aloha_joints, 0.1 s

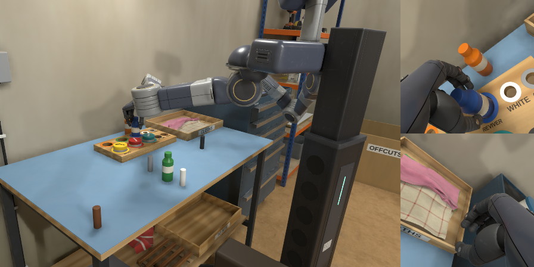R joints 32 55 -49 95 32 -84 17, 594 -158 167, 14 -1 -99, 96 23 13, 24, tips 15 27 124, 21 66 125, 4 66 125, -12 67 122, -27 69 109. L joints 45 78 -87 70 50 -62 50, 653 310 82, 0 0 -100, -95 -31 0, 42, tips 16 -17 125, 24 -74 125, 7 -74 125, -10 -43 56, -22 -41 51. Torso joints 537. Base. Camera -520 827 501, 75 -57 -33, -59 -81 7
[0.791, 1.356, -1.519, 1.227, 0.869, -1.085, 0.872, 0.44, 0.016, -0.017, 0.125, 0.024, -0.074, 0.125, 0.007, -0.074, 0.125, -0.010, -0.043, 0.056, -0.022, -0.041, 0.051, 0.559, 0.957, -0.858, 1.656, 0.563, -1.462, 0.296, 0.25, 0.015, 0.027, 0.124, 0.021, 0.066, 0.125, 0.004, 0.066, 0.125, -0.012, 0.067, 0.122, -0.027, 0.069, 0.109, 0.537, 0.000, 0.000, 0.000]

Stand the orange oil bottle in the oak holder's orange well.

[0.791, 1.357, -1.519, 1.227, 0.868, -1.085, 0.872, 0.61, 0.016, -0.009, 0.125, 0.024, -0.084, 0.125, 0.007, -0.083, 0.125, -0.010, -0.041, 0.062, -0.021, -0.040, 0.056, 0.559, 0.957, -0.858, 1.656, 0.563, -1.462, 0.296, 0.25, 0.015, 0.027, 0.124, 0.021, 0.066, 0.125, 0.004, 0.066, 0.125, -0.012, 0.067, 0.122, -0.027, 0.069, 0.109, 0.537, 0.000, 0.000, 0.000]
